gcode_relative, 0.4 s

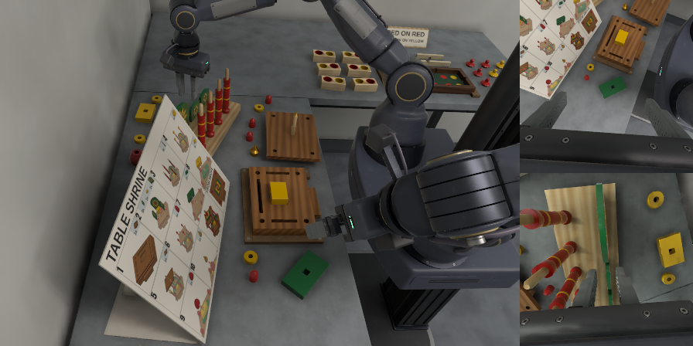R 608 -301 935, -1 0 -100, 93 -36 -1, 26. L 333 273 1125, 17 -50 -85, -95 -31 0, 110. Base. Camera 532 621 1587, -11 -69 -72, -99 6 10

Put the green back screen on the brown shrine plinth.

T1 G91 G1 X14.2 Y37.2 Z42.9
